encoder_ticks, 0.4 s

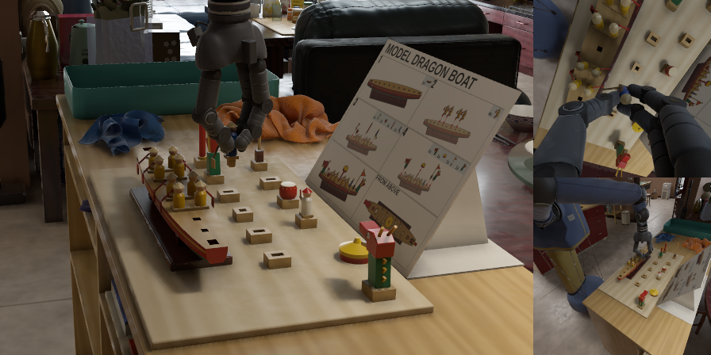R joints 119 40 -119 106 -72 15 150, 774 -246 168, 7 2 -100, 100 6 7, 0, tips 0 -13 176, 15 17 179, -15 2 174. Torso joints 628. Camera 42 -1227 525, 60 73 -32, 78 -62 2
3402,2508,698,3259,1227,2218,3760,0,0,-13,176,15,17,179,-15,2,174,628

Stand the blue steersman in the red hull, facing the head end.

3443,2628,686,3397,1214,2184,3806,0,0,-3,172,15,2,173,-15,2,174,629
